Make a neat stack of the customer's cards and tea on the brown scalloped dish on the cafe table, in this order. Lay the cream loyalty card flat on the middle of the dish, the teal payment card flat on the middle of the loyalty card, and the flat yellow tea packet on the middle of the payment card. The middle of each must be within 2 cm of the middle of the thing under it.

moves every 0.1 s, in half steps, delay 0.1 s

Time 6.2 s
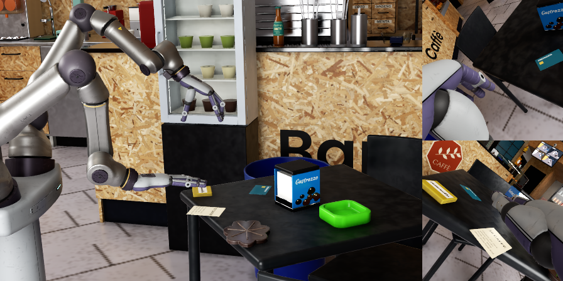C515 R461668705539591512588459526034t561614582i533658606m505670611r478662605 L485623799499600500401499511105t517512636i528385637m506384638r482384634

hold
hold
Rt510494503i499496506m500498503r500499501
Rt524468520i498486515m500487513r502481518
Rt518435540i496469525m500468522r507429531
Rt483408550i496468523m500458523r510391508
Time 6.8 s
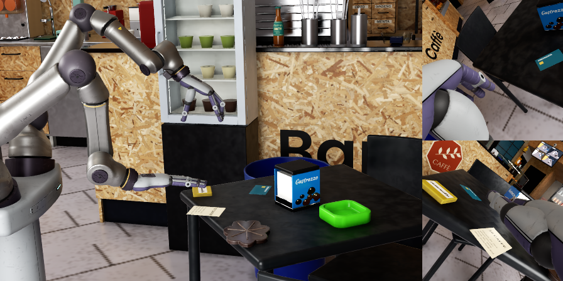C515 R461668705539591511588459526038t571607587i533654611m505667614r478658609 L485623799499600500401499511105t517512636i528385637m505384638r482384634

Rt441404537i497471517m500462515r509392466
Rt439433517m500477506
Rt463465502i499491504m500487502
Rt488485496m500494500r500494488
Rt492499499i500497501m500494500
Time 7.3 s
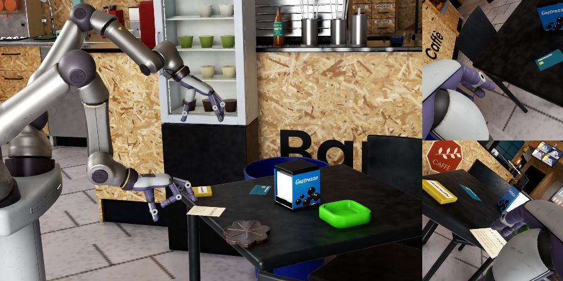C515 R461668705539591511588459526106t524494638i529617637m505619638r489533593 L485623799499600500401499511105t517512636i528385637m505384638r482384634

R501500502500506494500t493508500i499492501m500491500
R502498507499514487500t495513501i499488501m500488500
R505498512501522482500i499488500m500488500
R506498514500526477500t500505500i499489500m500488500
R508498517499528475500i499490500m500488500
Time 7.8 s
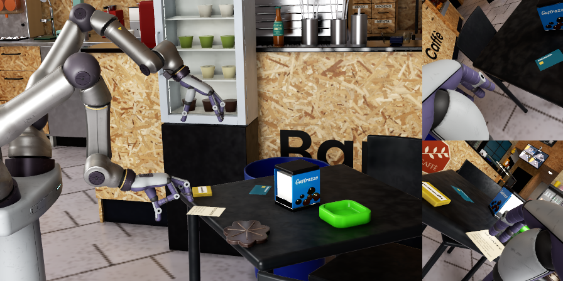C515 R462668706547588507586452517089t516499637i527604638m505605638r489531589 L485623799499600500401499511105t517512636i528385637m506384638r482384634

R508496517499528473500i499489500m500488500
R508496517499530473500t500502498i499489500m500488500
R508498517499530473500t500508500i499490500m500488500
R510502517499530473500t500512500i499489500m500488500
R512504516499528473500t500511500i499488500m500489500
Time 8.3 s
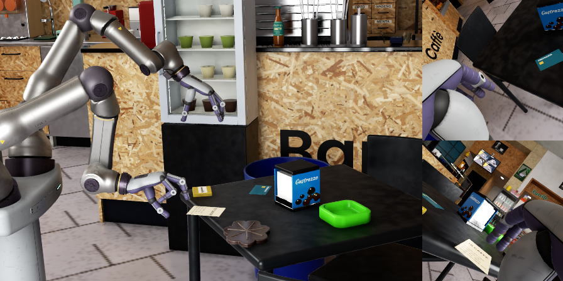C515 R466666710567574492573432496066t517505637i526588638m505587638r489531589 L485623799499600500401499511105t517512636i528385637m506384638r482384634

R515510513498526477500t500510500i499494500m500495500
R516518509499522481500t500511500i500495500m500497500
R517528505499514487500t500511500
R517534499t500502499i500497499m500497499
R509524496t501512498i499492498m500492498r500499497
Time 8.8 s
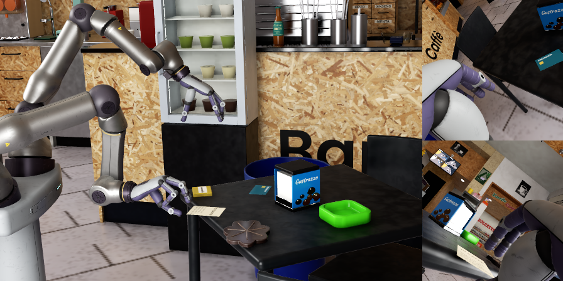C515 R470669712577559475556419482039t517522637i525577638m506577638r489531589 L485623799499600500401499511105t517512636i528385637m505384638r482384634

Rt500503500i500500499m500499500r500500499
Rt500509499i500497499m500498499r500500498
Rt499499501i500504501m500504501r500501501
R502500499
R514500496
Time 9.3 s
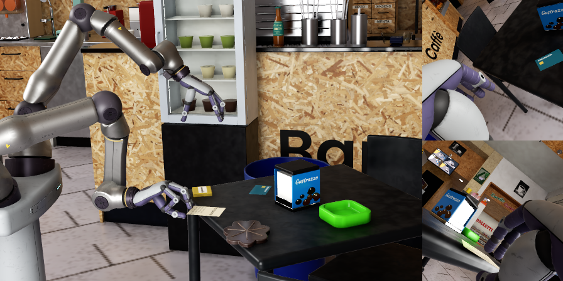C515 R471672711577559475556419482027t517530636i524573637m506573637r489530587 L485623799499600500401499511105t517512636i528385637m505384638r482384634

R525500492r500500501
R532500490
R534500491
R530498490
R525498490t500503500i500498500m500498500
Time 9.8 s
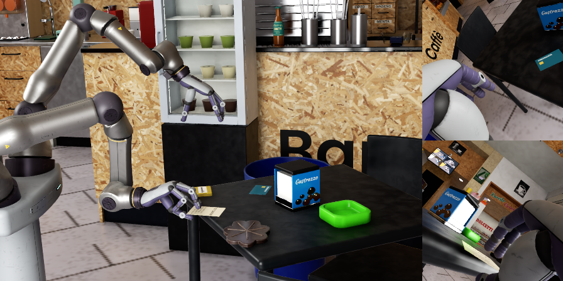C515 R478672709577559475556419482032t517527637i525575638m506575638r489531588 L485623799499600500401499511105t517512636i528385637m505384638r482384634

R516488494t500506500i500495500m500495500
R504478499
R498476501t500505500i500495500m500495500
R496484501t500505500i500495500m500495500
R496488501t500505500i500495500m500495500
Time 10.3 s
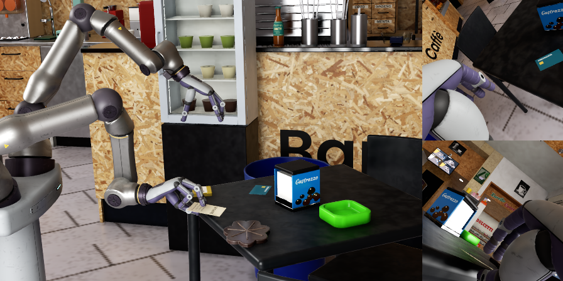C515 R481669708577559475556419482021t517533637i524571638m506570638r489531588 L485623799499600500401499511105t517512636i528385637m505384638r482384634

R497490503t500505500i500495500m500495500
R498488501t500505500i500495500m500495500
R498488501t500505500i500495500m500495500
R500490500t500505500i500495500m500495500
R500490500t500505500i500495500m500495500
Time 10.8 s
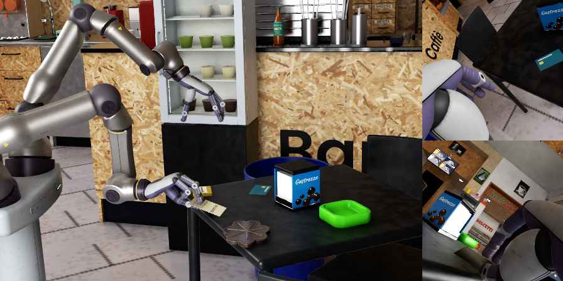C515 R480666709577559475556419482006t517540637i523563638m505563638r489531588 L485623799499600500401499511105t517512636i528385637m506384638r482384634

Rt500505500i500495500m500495500
R500498500t500504498i500498499m500499499
Rt500508497i500497498m500497498r500499497
Rt501513495i500495497m500495497r500498495
Ri499494497
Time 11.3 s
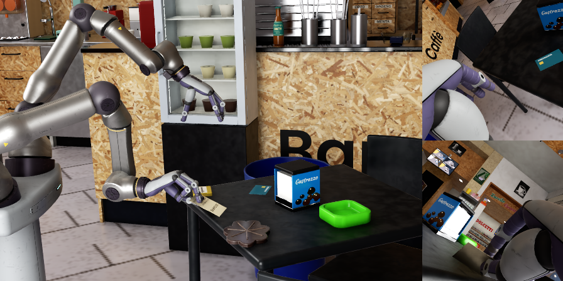C515 R480664709577559475556419482000t517545637i523559638m506559637r489531588 L485623799499600500401499511105t517512636i528385637m506384638r482384634

Rr500499495
R502498501r500499495
R511482497r500499495
R524460490r500499495
R537446473500494500500r500499495
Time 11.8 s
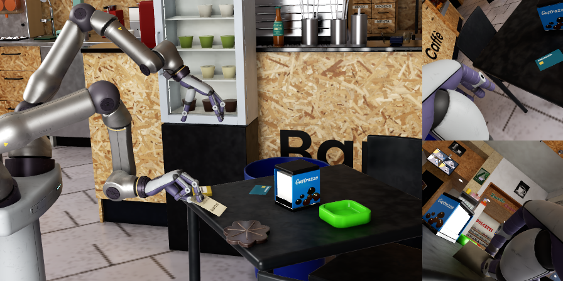C515 R481663708577559475556419482000t517546636i523559637m505558637r489528580 L485623799499600500401499511105t517512636i528385637m505384638r482384634

R543442456500486500500r500499495
R541452435500474500500r500500495
R535468420500466500500
R528482414501462498500r500501497
R526486416502460499500
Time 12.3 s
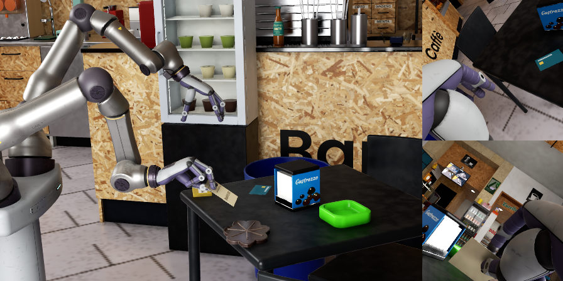C515 R492650695580559488559419492000t517546636i523559637m505558637r489528572 L485623799499600500401499511105t517512636i528385637m505384638r482384634

R524490413502460501500
R522492413500462500500
R525494411501462498500
R527496410500462500500
R527504410500468500500
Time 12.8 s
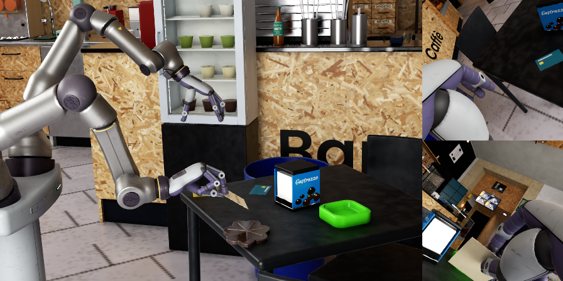C515 R499647673579559517557419513000t517546636i523559637m505558637r489528571 L485623799499600500401499511105t517512636i528385637m505384638r482384634

R526508420500474500500
R523514440502484501500
R516514457502492501500
R511508476500496500500
hold
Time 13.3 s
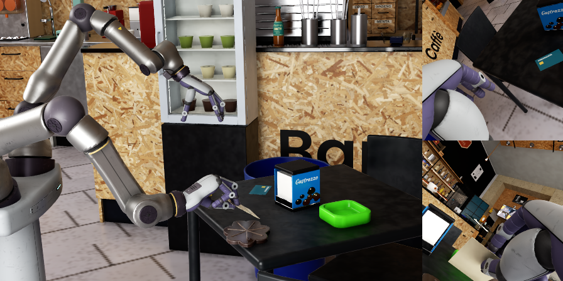C515 R505649655574559533554419524000t517546636i523559637m505558637r489528571 L485623799499600500401499511105t517512636i528385637m506384638r482384634

hold
hold
hold
hold
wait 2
R501514502500502500500t501514494i499492497m500493496
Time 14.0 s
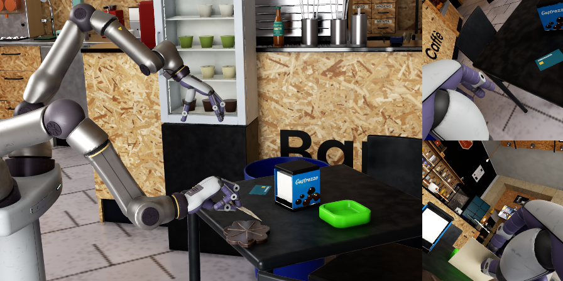C515 R506649654574559533554419524000t517546636i523559637m506558637r489528571 L485623799499600500401499511105t517512636i528385637m506384638r482384634

R503528503500504500500t503525488i499486495m500488493
R505534504500504500500t504533482i498481492m500483490
R503530503t503526488i499485494m500488493
R502518501500502500500t501508497i500495498m500496498
Rt500499500i500501499m500502500
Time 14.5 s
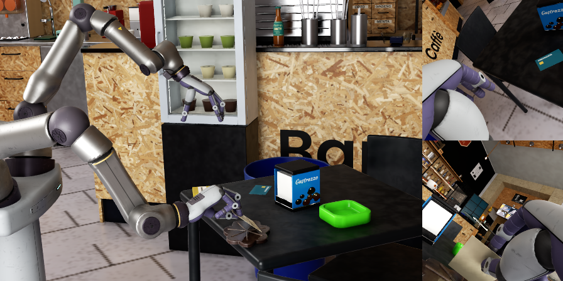C515 R506656655574559531554419523000t517547636i523559638m505557637r489528571 L485623799499600500401499511105t517512636i528385637m506384638r482384634

Rt500498500i500502499m500502500
Rt500498500i500502500m500503500
Rt500498500i500502500m500503500
Rt500494500i501505500m500506500r500500503
Rt499493500m500506500r500501509
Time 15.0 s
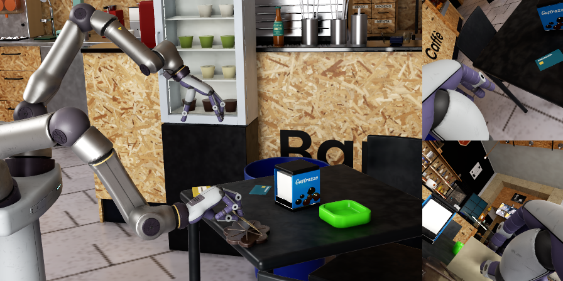C515 R507656655575559531554419523001t517544636i523562637m505561637r489528571 L485623799499600500401499511105t517512636i528385637m506384638r482384634

Rm500505501r500501512
Ri500502501r500502512
Rt500498501r500502508
R492496498r500501505
R483494493r500501503
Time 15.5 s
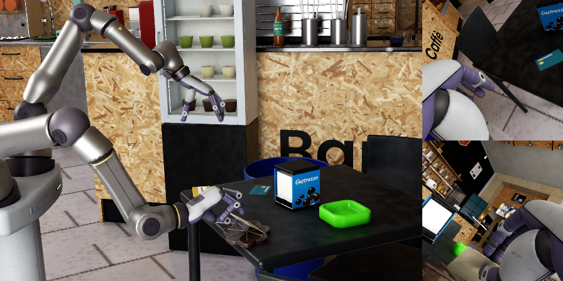C515 R506656655575559531554419523014t517537637i524567638m505567638r489530586 L485623799499600500401499511105t517512636i528385637m506384638r482384634

R478496490
R476502489
R479510492
R483516493
R487524494
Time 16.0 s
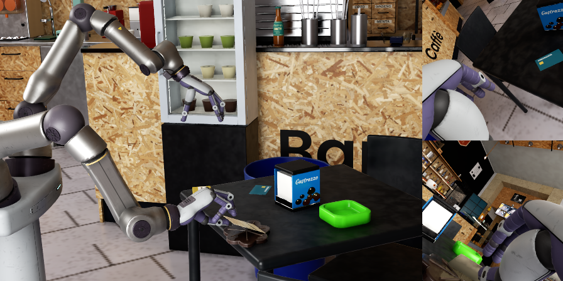C515 R501657652575559531554419523014t517536637i524567638m505567638r489531588 L485623799499600500401499511105t517512636i528385637m506384638r482384634

R489526495
R491522495
R489516495
R487508494
R487504494
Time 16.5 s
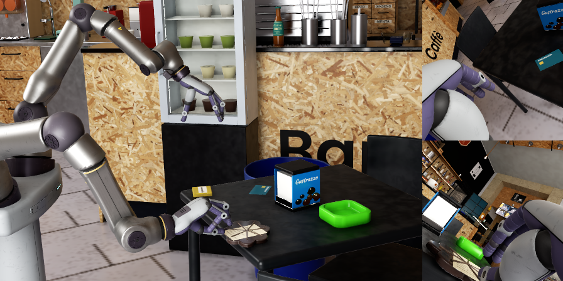C515 R497662651575559531554419523014t517536637i524567638m505567638r489531588 L485623799499600500401499511105t517512636i528385637m505384638r482384634

R490502497
hold
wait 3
R501500498
hold
hold
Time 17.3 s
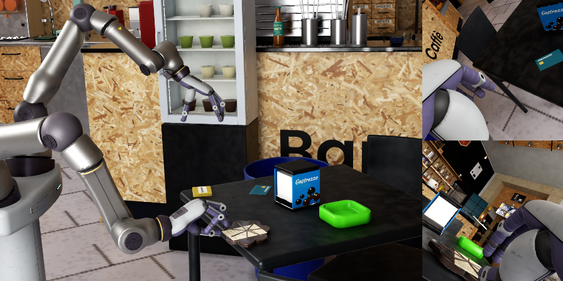C515 R496663650575559531554419523014t517536637i524567638m506567638r489531588 L485623799499600500401499511105t517512636i528385637m505384638r482384634

hold
R491478495
R484454498
R488450528496498507500
R496460565492494514500
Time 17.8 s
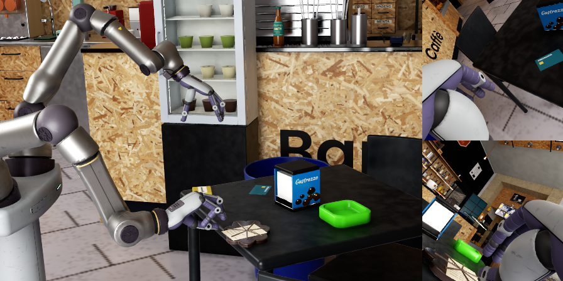C515 R494657650574560530555420523014t517536637i524567638m505567638r489531588 L485623799499600500401499511105t517512636i528385637m505384638r482384634

R506476591491492518500
R513494601490492520500
R520504607488492522500
R521508605486492521500
R521512605488492522500
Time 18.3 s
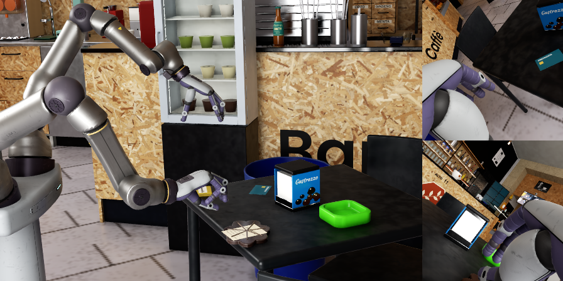C515 R496654676560575529566433535014t517536637i524567638m506567638r489531588 L485623799499600500401499511105t517512636i528385637m505384638r482384634

R521512605488492520500
R522512606488494520500
R523514604488494520500
R521514603488492520500
R521514605488492520500
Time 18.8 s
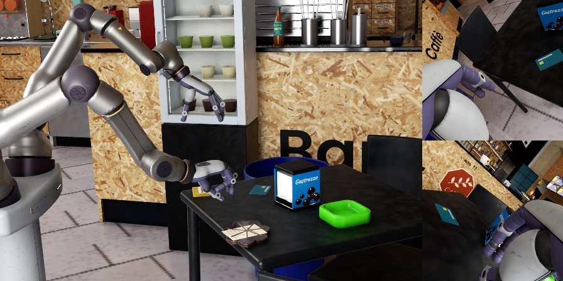C515 R501658704542587524574451546014t517536637i524567638m506567638r489531588 L485623799499600500401499511105t517512636i528385637m505384638r482384634

R523514604488492520500
R522514600488494520500
R518512590489494516500
R514510577492494514500
R513508558495496511500
